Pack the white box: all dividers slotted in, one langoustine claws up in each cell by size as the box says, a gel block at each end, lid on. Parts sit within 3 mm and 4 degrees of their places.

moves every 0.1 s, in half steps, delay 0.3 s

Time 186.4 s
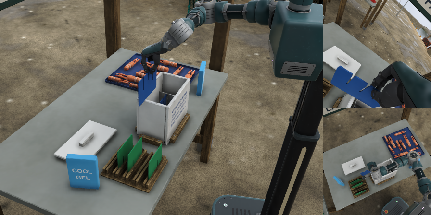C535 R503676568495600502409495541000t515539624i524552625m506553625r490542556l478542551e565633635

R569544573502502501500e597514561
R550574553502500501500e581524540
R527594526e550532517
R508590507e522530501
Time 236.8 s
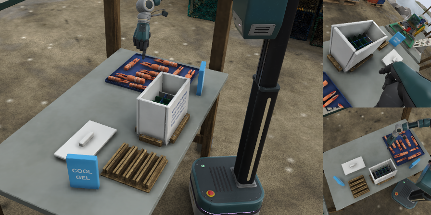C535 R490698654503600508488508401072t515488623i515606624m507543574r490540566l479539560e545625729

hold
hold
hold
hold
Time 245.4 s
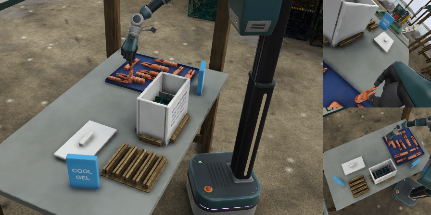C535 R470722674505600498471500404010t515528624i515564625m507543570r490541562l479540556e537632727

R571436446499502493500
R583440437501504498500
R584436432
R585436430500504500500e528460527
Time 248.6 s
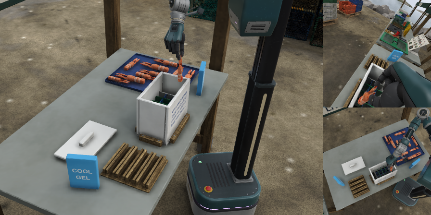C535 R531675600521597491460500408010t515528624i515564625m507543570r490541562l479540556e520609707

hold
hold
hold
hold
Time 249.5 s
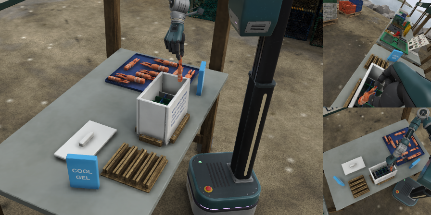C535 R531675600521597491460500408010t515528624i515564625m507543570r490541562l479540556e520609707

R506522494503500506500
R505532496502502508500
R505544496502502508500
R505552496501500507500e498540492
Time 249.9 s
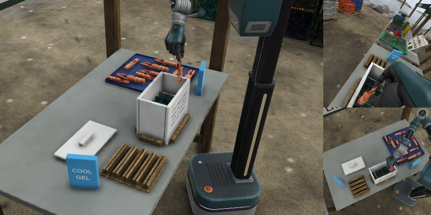C535 R531678599517598492460499408010t515528624i515564625m507543570r490541562l479540556e519611705

R503562495502500505500e498544492
R502568497e500546496
R502576497e505558496
R501578498499500502500e508558498
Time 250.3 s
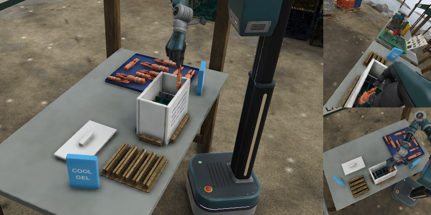C535 R532688599512599493460498408010t515528624i515564625m507543570r490541562l479540556e518619703

R501580498e510558494
R501580498e512556495
R501578498e512552495
R503572499
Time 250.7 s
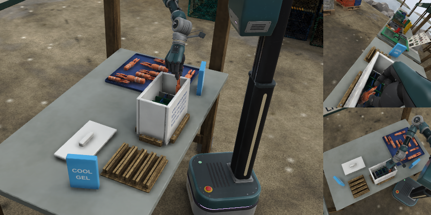C535 R532704599512599493460498408010t515528624i515564625m507543570r490541562l479540556e519631702

R503564499
R504558497
R501548498
R501538498
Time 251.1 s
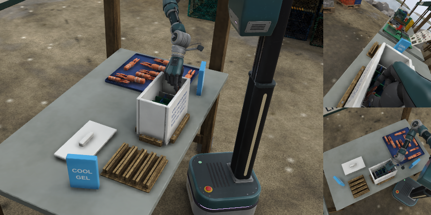C535 R532719599512599493460498408010t515528624i515564625m507543570r490541562l479540556e521641701

R501528498
R501520498
R501510498
R503504499
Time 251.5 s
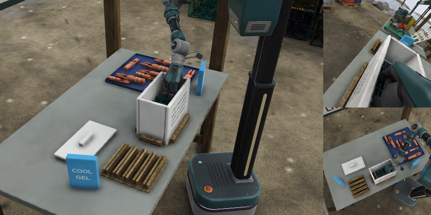C535 R532727599512599493460498408010t515528624i515564625m507543570r490541562l479540556e523646700

hold
Rt499503499i501497499
hold
hold
hold
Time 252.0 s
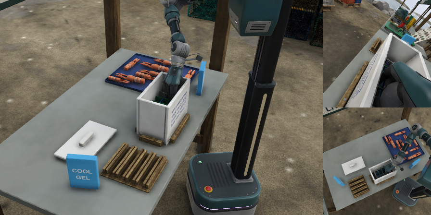C535 R532729599512599493460498408010t515529624i515564625m507543570r490541562l479540556e524647700

Rt500501500i500499500
Rt501500500i499500500
R502494497t500499500i500501500
R502482497t500499500i500501500
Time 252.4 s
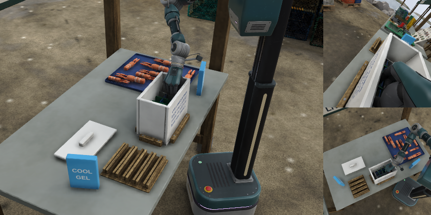C535 R532729599512599493460498408010t515529624i516564625m507543570r490541562l479540556e524647700

R502458497e487468502
R503432499i500501500m500500501
R503412499m500500502r500500502l500500502
R504402500t500499500i500501500l500499502
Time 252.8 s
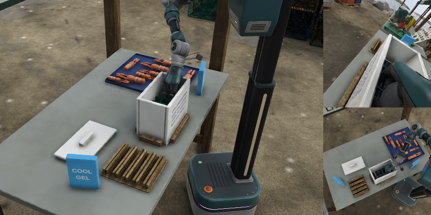C535 R532723599511599492460498408012t515527624i516565625m507543570r490541562l479540556e523645700

R504412497m500500502l500499502
R504436497m500500502r500500502e487448502
R504464497i499501500m499500502l500500501e492466502
Rr500499501
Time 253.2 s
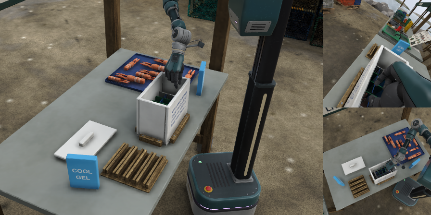C535 R532707599511599492460497408013t515527624i516567625m507543572r490541564l479539558e520634702

R503496499l500500501
hold
hold
hold
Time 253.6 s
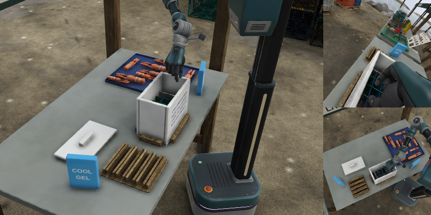C535 R532702599512599493460498408014t515527624i515567625m506543574r490540566l479539559e519629702

B501500499
B507499493
B518496481
B531492467
B539489459
B541488457
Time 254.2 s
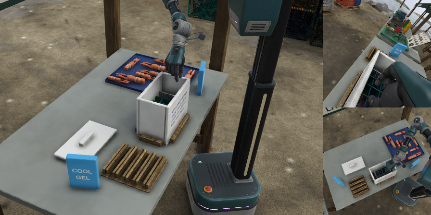C535 R531702600511599493459498409014t515527624i515567625m506543574r490540566l479539560e518629704

B536490463
B526493473
B512497487
hold
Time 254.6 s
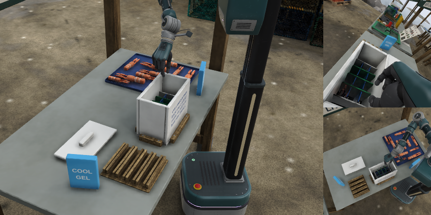C535 R511702612511599491449498414014t515527624i515567625m506543574r490540566l479539560e511629718

hold
hold
hold
hold
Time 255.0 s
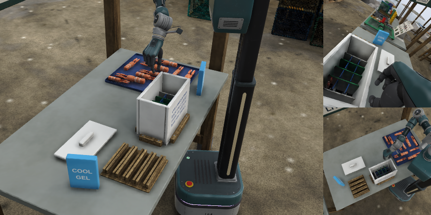C535 R507702616510599491446498416014t515527624i515567625m506543574r490540566l479539560e510630720

hold
hold
hold
hold
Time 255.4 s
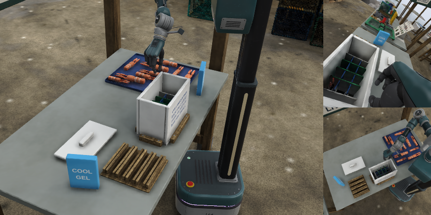C535 R507702616510599491446498416014t515527624i515567625m506543574r490540566l479539560e510629720

R501500498e513524510
Re527552517
Re537568520
R503500499e540570515
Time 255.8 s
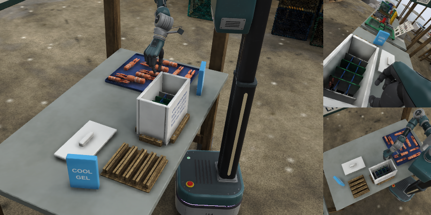C535 R507702616510599491446498416014t515527624i515567625m506543574r490540566l479539560e511631721

Re542570512
Re544572507
Re546570503
Re547570499
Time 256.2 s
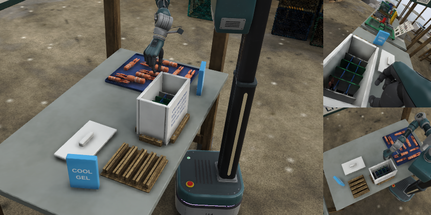C535 R507702616510599491446498416014t515527624i515567625m506543574r490540566l479539560e518645724

R503500499e550570493
R503500499e551570487
Re551566483
Re552566476
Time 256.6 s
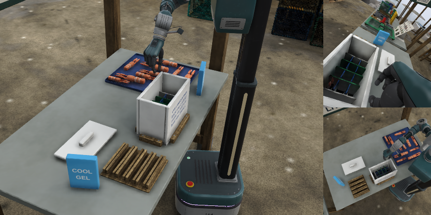C535 R507702616510599491446498416014t515527624i515567625m506543574r490540566l479539560e528659723

Re555566471
R501502498e559566464
Re555558462
R503500499502500501500e538538473
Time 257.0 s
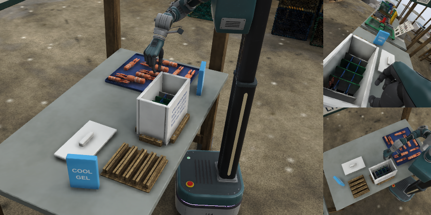C535 R507702616511599491446498416014t515527624i515567625m506543574r490540566l479539560e538673718

R503500499
hold
hold
hold
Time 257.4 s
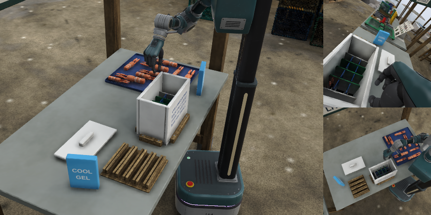C535 R507702616510599491446498416014t515527624i515567625m506543574r490540566l479539560e546681713

R508498507500494500500t500499500
R517498519502486501500
R533498539501472503500
R547500556501460503500
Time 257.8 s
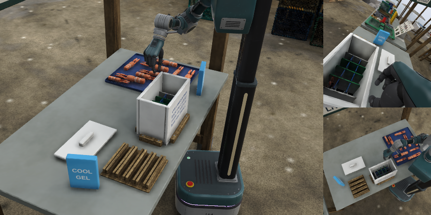C535 R507702616510599491446498416014t515527624i515567625m506543574r490540566l479539560e546680713

R555500570503450504500
R558500576503446504500
R559502574503446504500
R559506574503446504500
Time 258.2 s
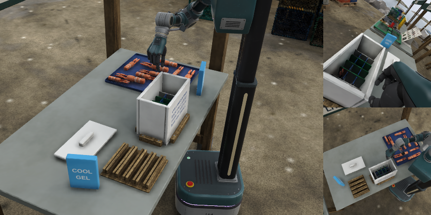C535 R513702626510599494465498406015t515526624i515567625m506543574r490540566l479539560e549673726

R555512570501444503500
R551522565501444503500
R546534558501444503500
R543546554500444504500
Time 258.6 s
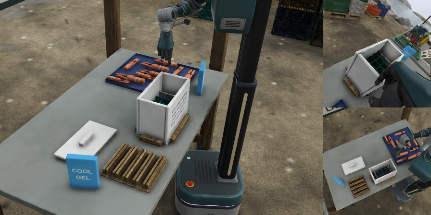C535 R525703642508600499502499400015t515526624i515567625m506543574r490540566l479539560e555661739

R537556548500444504500
R534566542500446504500
R529578534500446504500
R526586531498446503500
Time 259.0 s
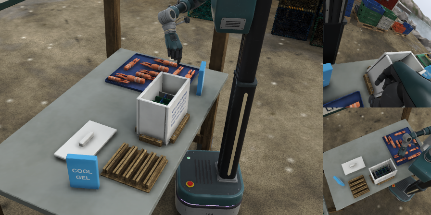C535 R534710654505600501540499408015t515526624i515567625m506543574r490540566l479539560e559656744

R523590529498444503500
R521592528498446503500
R518590521498452503500
R515586518499462502500
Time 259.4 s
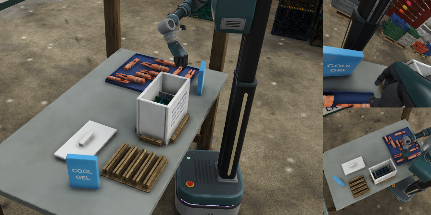C535 R539727661502600501571499430015t515526624i515567625m506543574r490540566l479539560e559660741

R510568510499478502500
R505544503
R501520498
R501506498
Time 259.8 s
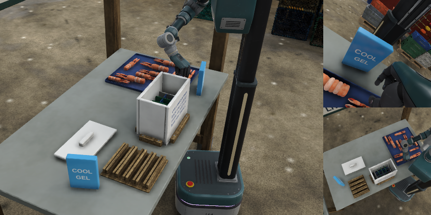C535 R542744666501600500589500455015t515526624i515567625m506543574r490540566l479539560e558666736

hold
hold
R501498498500498500500
R501500498
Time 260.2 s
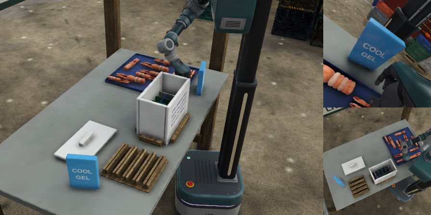C535 R543749666500600500590500456015t515526624i515567625m506543574r490540566l479539560e558667736

R498504503
R493510512
R484520528
R480530537
R481538533
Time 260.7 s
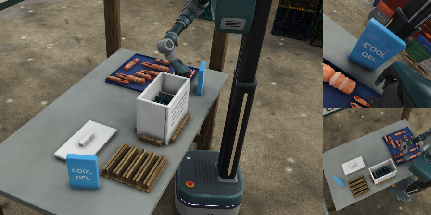C535 R542750668500600500590500457015t515526624i515567625m506543574r490540566l479539560e558667736

R488538521
R495534509
R501526503
hold
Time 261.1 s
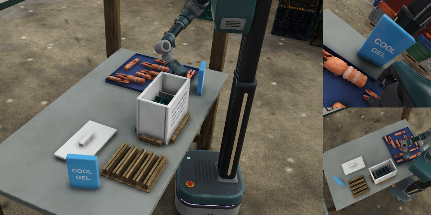C535 R538756674500600500590500457015t515526624i515567625m506543574r490540566l479539560e558668735

R501504498
hold
hold
hold
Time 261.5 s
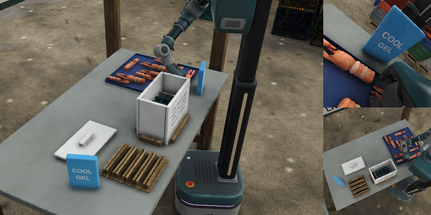C535 R538760675500600500590500457015t515526624i515567625m506543574r490540566l479539560e558669734

hold
Rt500502500i500497500
Rt500504500i500495500
Rt500504500
Rt500504500
Rt501502500i501496499
Rt501503499i501495498m500500498r500501498l500500498
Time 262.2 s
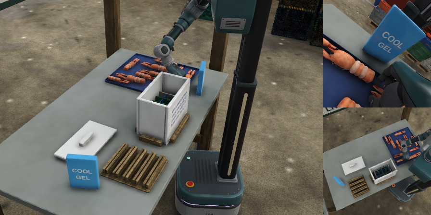C535 R538760675500600500590500457011t515528624i515565626m506543574r490540566l479539560e558669734

R501496498t501504499i501493499m500500497r500500497
R502474497497498501500t500505499i500495499l501500497
R499446493494498503500m500500497r500500497
R494422483493500505500l500501498
R489410471490500506500
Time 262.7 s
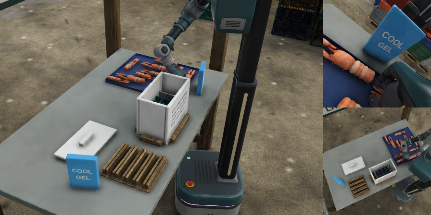C535 R538758674500600499590500457010t515528624i515563626m506543571r491540563l479539557e558668735

R481410455488500505500
R477420446488500505500
R477440446491500504500
R480460450491500504500
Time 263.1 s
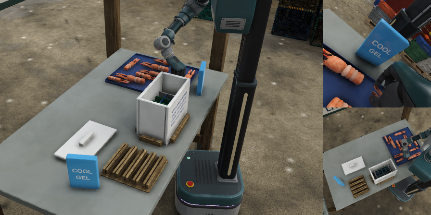C535 R536744670497600493590500457010t515528624i515563625m506543569r491541561l478540555e558663739

R483476456
R485486462
R489492471499500502500
R493492480500500500500
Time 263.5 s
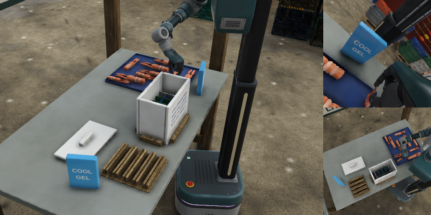C535 R531732659494599486590500457010t515528624i515563625m506543569r491541561l478540555e554664737

R494482478505500498500
R488470468513500493500
R480454450525500489500
R474438440535500483500
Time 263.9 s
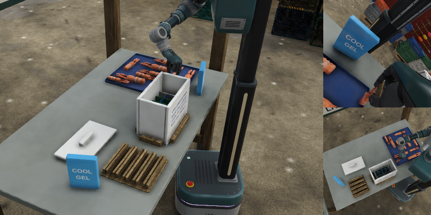C535 R529731655494599486590500457010t515528624i515563625m506543569r491541561l478540555e550666733

R475406442540500481500
R481378455540500481500e387460432
R493374476527500488500e398424468
R500384491e431426496
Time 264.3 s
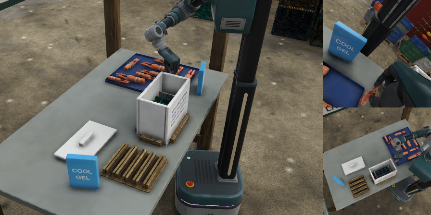C535 R524718645504600508590500457010t515528624i515563625m506543569r491541561l478540555e534669719

R506388497503506499500e457432511
R508386490500510500500e462432511
R507394479500522500500e470442508
R510410469499532497500e482462504
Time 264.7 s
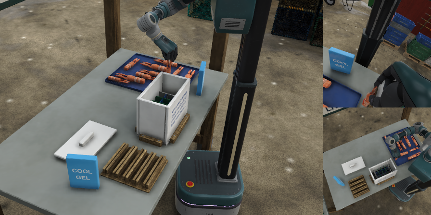C535 R523696642509597520590500457010t515528624i515563625m506543569r491541561l478540555e519655716

R513434461499544497500
R514454455500552500500
R516476451500558500500e510510508
R517490450500560500500e514518508
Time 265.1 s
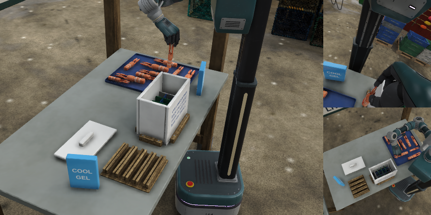C535 R524676638513597518582500442010t515528624i515563625m506543569r491541561l478540555e514646717

R518498448500562500500e516518509
R518500448500562500500
R518500448500562500500
R518502448500562500500
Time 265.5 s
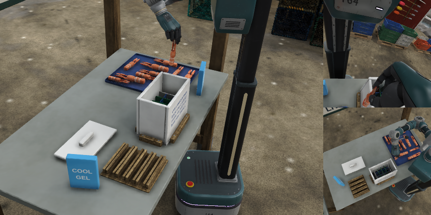C535 R527671628519597512553500415010t515528624i515563625m506543569r491541561l478540555e516648718

R517500445500562500500
R513502441498562499500
R508504433497558501500
R503508426500554500500
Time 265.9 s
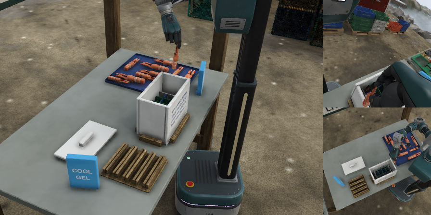C535 R530671618522597503512501401010t515528624i515563625m506543569r491541561l478540555e516650717

R496510417500544500500
R488512415500534500500
R484512427499522502500
R486510444499514502500
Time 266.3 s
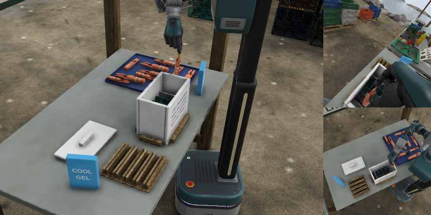C535 R531672604522597494474500403010t515528624i515563625m506543569r491541561l478540555e512656704

R490506465
R495504481500502500500
R498502492
hold
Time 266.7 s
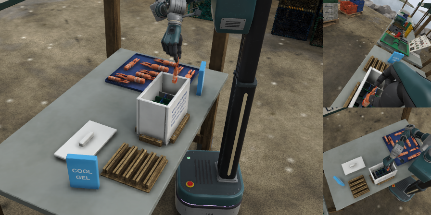C535 R528675591521597491461500408010t515528624i515563625m506543569r491541561l478540555e510658692

hold
hold
hold
hold
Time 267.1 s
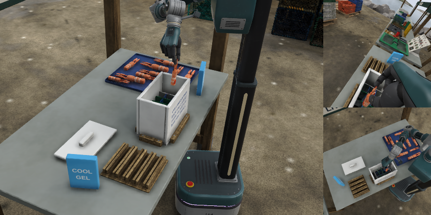C535 R527675589521597491460500408010t515528624i515563625m506543569r491541561l478540555e510658692

hold
hold
R502500497
R502502497499500497500
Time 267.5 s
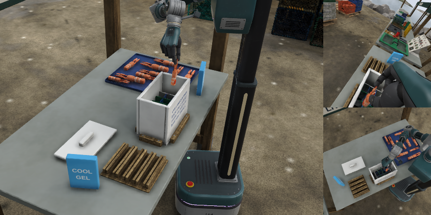C535 R527675589521597491460500408010t515528624i515563625m506543569r491541561l478540555e510658692

R502508497
R504514497498500495500
R505524496497500494500
R505532496495500493500
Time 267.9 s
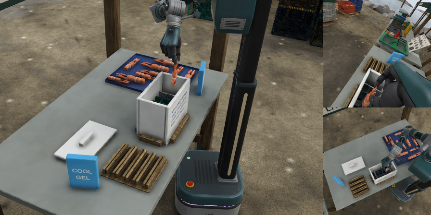C535 R527675589522597491460500408010t515528624i515563625m506543569r491541561l478540555e510659692

R504544497495500493500
R502554497497502494500
R502564497498502495500
R502568497497500496500
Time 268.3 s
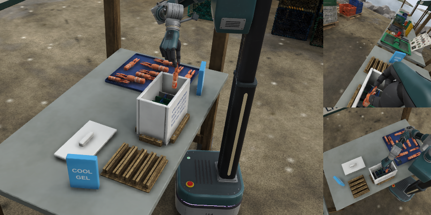C535 R528681589526596488461499408010t515528624i515563625m506543569r491541561l478540555e514663695

R502574497
R501580498
R501582498
R501580498
